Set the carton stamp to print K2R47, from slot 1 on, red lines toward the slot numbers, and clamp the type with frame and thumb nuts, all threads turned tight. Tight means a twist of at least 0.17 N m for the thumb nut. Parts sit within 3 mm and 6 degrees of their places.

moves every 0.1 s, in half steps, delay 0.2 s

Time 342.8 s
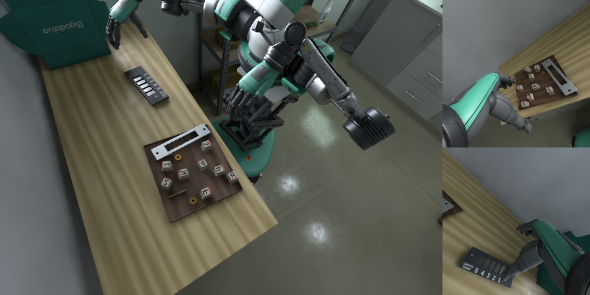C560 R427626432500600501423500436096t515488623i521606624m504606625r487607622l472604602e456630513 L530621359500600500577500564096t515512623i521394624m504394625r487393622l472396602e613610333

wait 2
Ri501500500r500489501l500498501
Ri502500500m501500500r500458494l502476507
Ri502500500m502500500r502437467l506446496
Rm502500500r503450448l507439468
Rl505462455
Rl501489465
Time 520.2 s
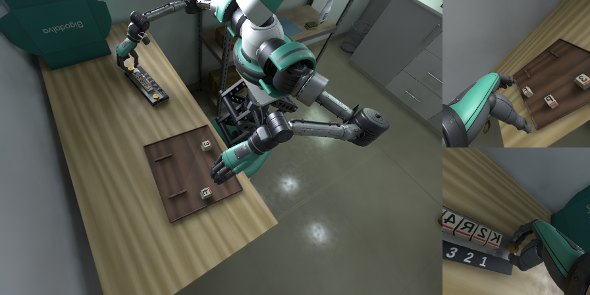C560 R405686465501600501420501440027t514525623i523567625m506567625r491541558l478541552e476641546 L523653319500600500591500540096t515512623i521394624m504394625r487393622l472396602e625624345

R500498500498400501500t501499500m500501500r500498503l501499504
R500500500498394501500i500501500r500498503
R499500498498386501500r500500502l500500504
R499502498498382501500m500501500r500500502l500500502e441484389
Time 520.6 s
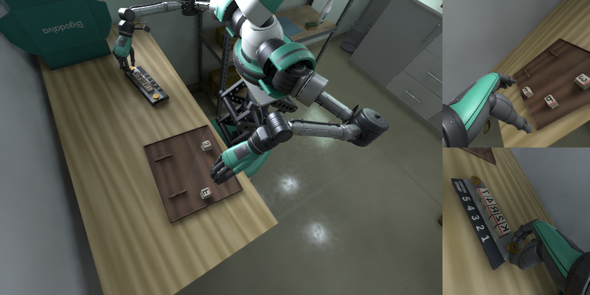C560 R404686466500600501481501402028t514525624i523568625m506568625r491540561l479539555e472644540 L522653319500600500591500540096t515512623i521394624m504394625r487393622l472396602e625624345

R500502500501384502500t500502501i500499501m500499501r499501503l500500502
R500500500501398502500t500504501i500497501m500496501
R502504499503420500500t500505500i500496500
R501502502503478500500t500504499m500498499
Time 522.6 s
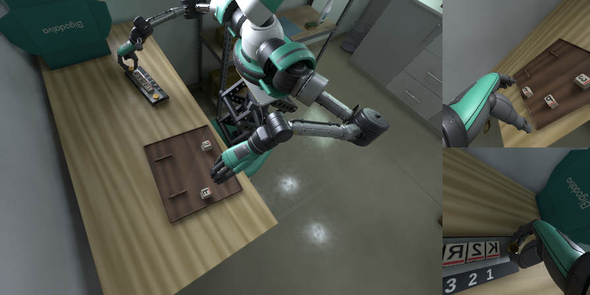C560 R404687466500600499400500497019t514529624i524564625m506563624r490541557l478540551e474648540 L523653319500600500591500540096t515512623i521394624m504394625r487393622l472396602e625624345

R499502498503552498500t500499500i501501500m500502500l500499500
R500502500503520498500i501503500m500503500r500499500
Rt502499500i500503500m500503500
Rt501499500i500503500
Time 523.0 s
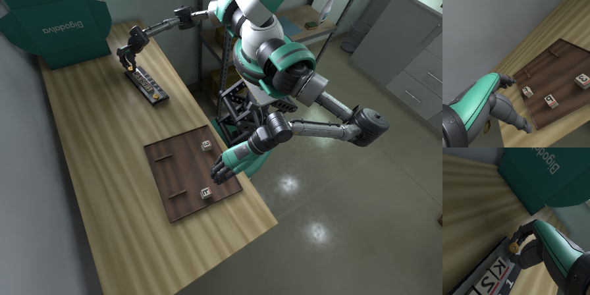C560 R404687465500600499416500554023t512527624i524564625m506564624r490541557l478540552e468653525 L522654319500600500591500540096t515512623i521394624m504394625r487393622l472396602e625624345

R500500500
hold
R500498500500486500500m500499500
R500498500500456500500e513482543
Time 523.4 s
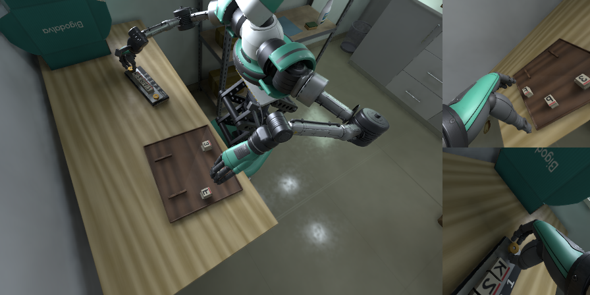C560 R404687465500600500417500556027t514525624i525568625m506567624r490541557l478540552e467653524 L522653319500600500591500540096t515512623i521394624m504394625r487393622l472396602e625624345

R501496502500424500500t500499500r500500501l501500501
R502494503500400500500
R503496500497388500500m500501500
R502496499497386500500r500500502l500500502
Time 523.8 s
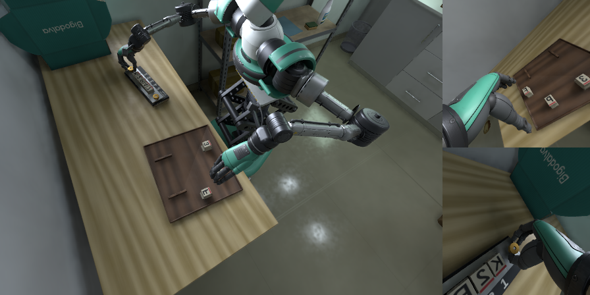C560 R404687465500600501404500528027t514525624i525568625m506566624r490541557l478540552e470650532 L522653319500600500591500540096t515512623i521394624m504394625r487393622l472396602e625624345

R500496500497390502500t501500500i499501500m500502501r500498503l501498502e522460544
R498496501497398502500r500498503l501498503
R500496503497404502500m501501501r500500502
R498498501497404500500m501501500r500500502l500501504
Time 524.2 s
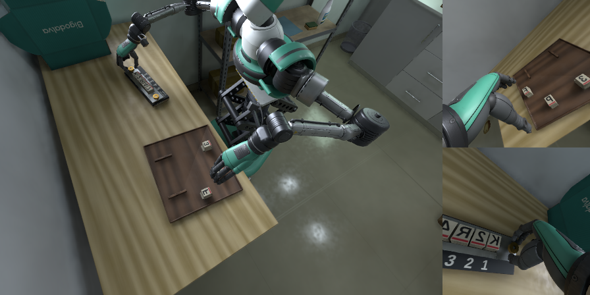C560 R404687465501600501415501448028t514524624i524568625m506568624r491540559l479539554e476643545 L522653319500600500591500540096t515512623i521394624m504394625r487393622l472396602e625624345

R498498501497402500500r500500502
R499500498498404501500t500505500i500496500m500495500r499501504l500501503
R500502500498414501500m500496500
R500502500498450501500i500496500m500496500
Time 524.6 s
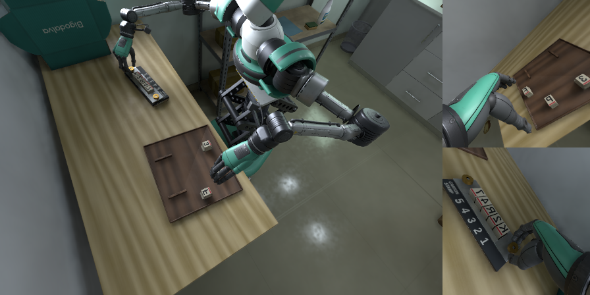C560 R404687466501600501471501404029t515524624i524569625m507569625r491539563l479539558e473644541 L522653319500600500591500540096t515512623i521394624m504394625r487393622l472396602e625624345

R500500500500512500500t500503499i499500500m500499499r500500501
R500500500503562500500t501510497i499498499m500497498r500500498l500500498e530486551
R501502502500588500500t501516495i499495498m499494497r500500497
R500502500500596500500t501516495i500493498l501500497
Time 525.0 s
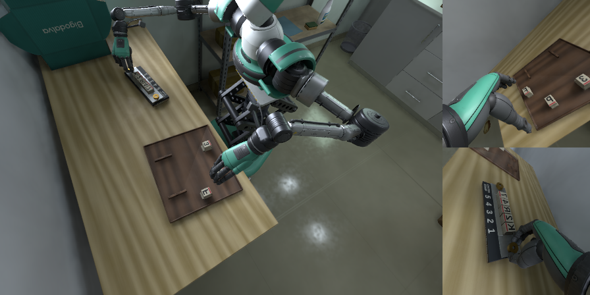C560 R404687466501600500503500400023t515527625i523565625m507566625r490540566l479539559e469646535 L522654319500600500591500540096t515512623i521394624m504394625r487393622l472396602e625624345

R502500499500596500500t501515496m500492498r500500497
R500500497499594498500r500500497l501501497e515502516
R500502497499598498500e505532493
R499502498499606498500t503515496r500501497l500500498
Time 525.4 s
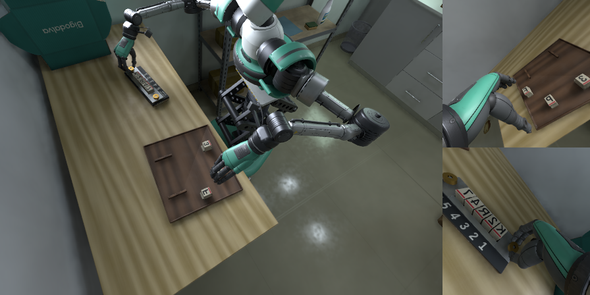C560 R404687466500600501439501421020t514530624i524565625m506565624r490540562l479539557e476641545 L523653319500600500591500540096t515512623i521394624m504394625r487393622l472396602e625624345

R497502500502612499500l500500498
R497502500502616499500
R497504500502612499500t502509498i499497499m499496499e461534418
R498502501502596499500t500501500i500501500m499500500r500500501l500500501
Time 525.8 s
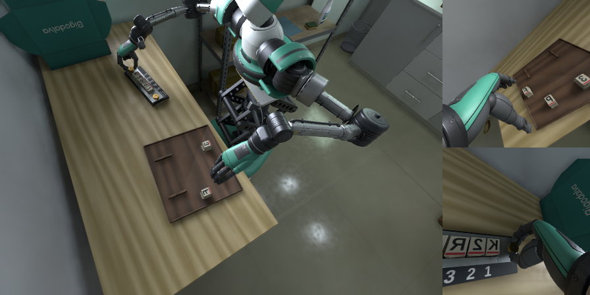C560 R404687466500600500401500486020t513529624i524564624m507565625r490541559l479540554e475648541 L523653319500600500591500540096t515512623i521394624m504394625r487393622l472396602e625624345

R498502501503570498500t501500500m500501500
R498502501503534498500t502499500i500503500m501502500
R500502500502510499500t503499500i500503500m501503500
Ri500502500m500503500
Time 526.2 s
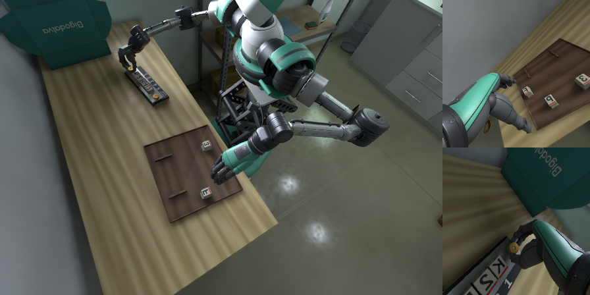C560 R404687465499600499415500552022t510527624i524565624m506565625r490541559l478540554e468654526 L522654319500600500591500540096t515512623i521394624m504394625r487393622l472396602e625624345

hold
Rt502500499
hold
R500502500t502501499
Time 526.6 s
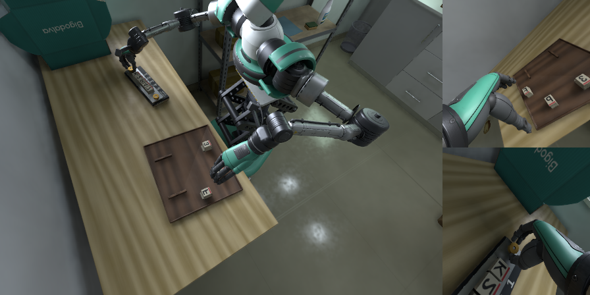C560 R404687465500600500417500556027t512525624i524567624m507568625r490541559l478540554e468655524 L522653319500600500591500540096t515512623i521394624m504394625r487393622l472396602e625624345

Rt502501500
hold
hold
R502500499500472500500
R502500499500442500500
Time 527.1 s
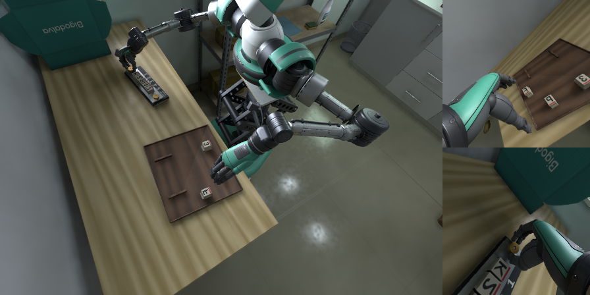C560 R404687465500600500417500556027t514525624i524567624m507568625r490541559l478540554e468655524 L522653319500600500591500540096t515512623i521394624m504394625r487393622l472396602e625624345

R501500502500422500500t499500500
R501498502500408500500t499499500r500499501l501500501e531462575
R501498502498400501500i500501500m500501500r500500502l501499502
R501498502498398501500t500499501i500502501r500500502l501499502
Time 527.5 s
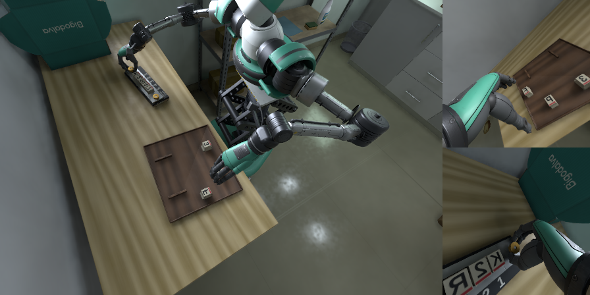C560 R404688465501600501401500514027t514526624i524567624m506568625r490541559l478540554e471652533 L522653319500600500591500540096t515512623i521394624m504394625r487393622l472396602e625624345

R501498502498400501500t501499501r500500502l500500503
R498496501497402500500r500499503l500500503
R498496501497404500500r500500502l500500502
R498496501497406502500r500500502l500500502
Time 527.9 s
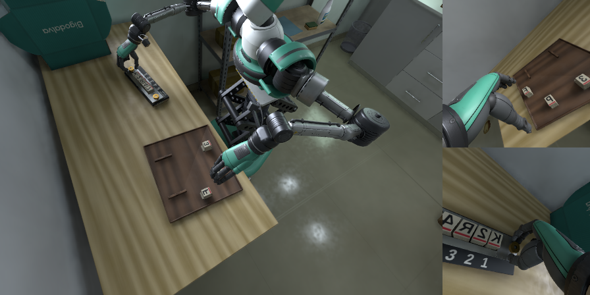C560 R404688465501600501418501443030t514524624i524569625m507569625r490540562l479539557e477645545 L522653319500600500591500540096t515512623i521394624m504394625r487393622l472396602e625624345

R497498500497414502500r500500502
R497498500498428501500i500501500
R500498500500448500500
R502498499500468500500
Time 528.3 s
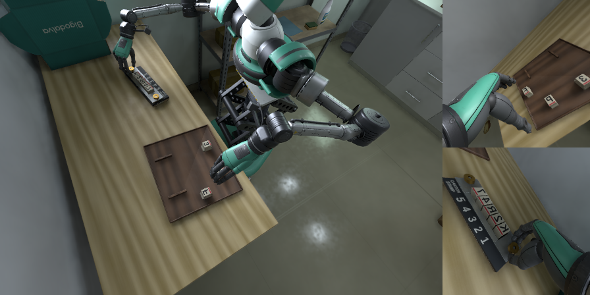C560 R404687465500600500471500404030t515524625i524569625m507569625r490540565l478539559e474646541 L522653319500600500591500540096t515512623i521394624m504394625r487393622l472396602e625624345

R500498500500484500500
R501500502500492500500
R501500502
hold
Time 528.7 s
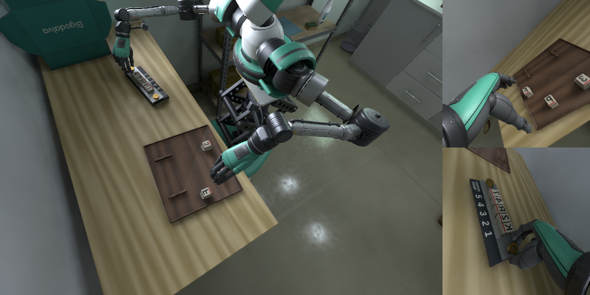C560 R404687465500600500492500400030t515524625i524570625m507569625r490540566l479539560e471647536 L522653319500600500591500540096t515512623i521394624m504394625r487393622l472396602e625624345

hold
R500500500t500503500i499498500m500499501
R500502500t500506500i499495500m500496501
Ri500495500m500495500
R499502498t500501500i500495500m500494500
Rt500501500m500497500
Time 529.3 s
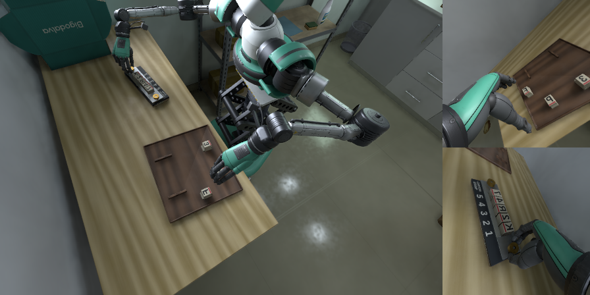C560 R404688465500600500493500400027t515526625i523568626m507568626r490540566l479539560e471647536 L522653319500600500591500540096t515512623i521394624m504394625r487393622l472396602e625624345

R500502500500504500500t501510498i499496499m500497499l500500499
R500502500500510500500t502521494i499493498m499494497r500500498l501500497
R500500500500520500500t503529490i498489496m499490495r500500497
R500500500500526500500t503527490
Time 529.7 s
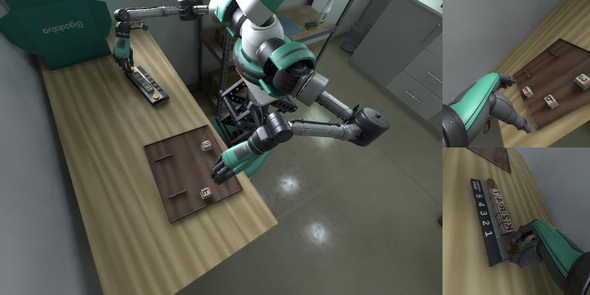C560 R404688465500600500492500400022t515527625i524564626m507564626r490540566l478539559e471647536 L522653319500600500591500540096t515512623i521394624m504394625r487393622l472396602e625624345

R499500498500530500500t504527490i498488496m500488495r500500497l501500498
R499500498500530500500t506527490r500500497l500500498
R499500498498530501500l500500498e512488521
R499500498500530500500r500500497l500500498
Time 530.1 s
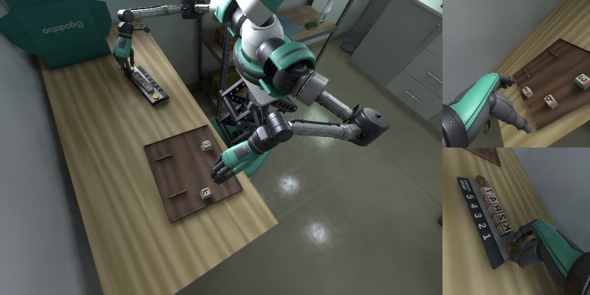C560 R404688466501600500475501403019t512529624i523564625m506564625r490540562l479539556e473647539 L522653319500600500591500540096t515512623i521394624m504394625r487393622l472396602e625624345

R500500500500524500500
R500500500500516500500t508527490r500501497l500501498
R499500498500512500500
R499500498500510500500
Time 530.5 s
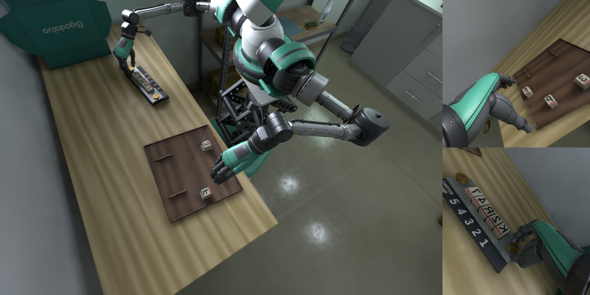C560 R404688465500600500455500410019t511529624i523563625m507564625r491540559l479539554e475645543 L523653319500600500591500540096t515512623i521394624m504394625r487393622l472396602e625624345

R499500498500510500500t510527490r499501499l500501499
R499500498500510500500
R500500500500510500500
R500500500500512500500t510527490i498488496r500502499l500501499
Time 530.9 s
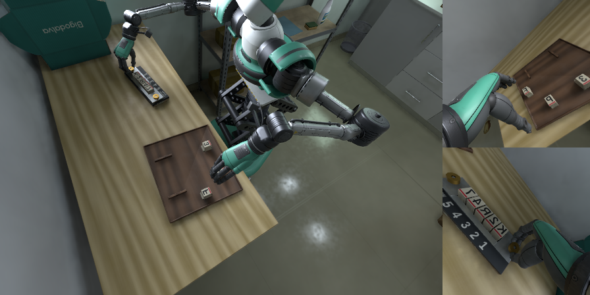C560 R404688465500600500448500414019t511529624i523563625m507564625r490541557l479541552e476644544 L522653319500600500591500540096t515512623i521394624m504394625r487393622l472396602e625624345

R499500498500512500500
R499500498500510500500
R500500500500510500500
R500500500500510500500
